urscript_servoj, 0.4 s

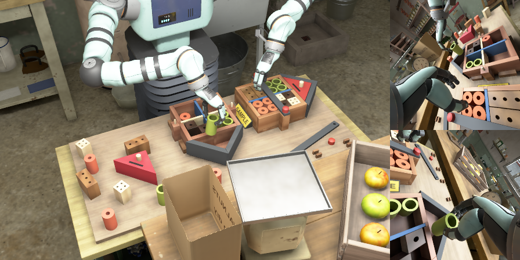R joints 74 43 -58 103 79 -90 69, 533 -53 167, 0 -9 -100, 87 50 -4, 29, tips 13 18 104, 20 61 105, 5 59 105. L joints 88 78 -86 122 95 -44 28, 456 161 179, 0 -1 -100, -63 78 0, 39, tips 13 -13 105, 20 -65 105, 5 -65 105. Torso joints 249. Base. Camera 1480 -457 1107, -68 25 -69, 38 93 -4
servoj([1.2843, 0.7426, -1.0115, 1.8029, 1.3773, -1.5705, 1.1977]) # right
rq_move(162) # right
set_thumb([0.013, 0.018, 0.104]) # right
set_index([0.020, 0.061, 0.105]) # right
set_middle([0.005, 0.059, 0.105]) # right
servoj([1.5415, 1.3695, -1.4923, 2.1310, 1.6540, -0.7764, 0.4909]) # left
rq_move(131) # left
set_thumb([0.013, -0.013, 0.105]) # left
set_index([0.020, -0.065, 0.105]) # left
set_middle([0.005, -0.065, 0.105]) # left
set_torso([0.249])
set_base([0.000, 0.000, 0.0000])

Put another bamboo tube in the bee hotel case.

servoj([1.3231, 0.6468, -1.0940, 1.8915, 1.3576, -1.6952, 1.4235]) # right
rq_move(210) # right
set_thumb([0.014, 0.029, 0.102]) # right
set_index([0.019, 0.055, 0.104]) # right
set_middle([0.005, 0.055, 0.104]) # right
servoj([1.5418, 1.3685, -1.4923, 2.1304, 1.6534, -0.7766, 0.4918]) # left
set_thumb([0.012, -0.013, 0.105]) # left
set_index([0.020, -0.064, 0.105]) # left
set_base([0.000, 0.000, -0.0001])
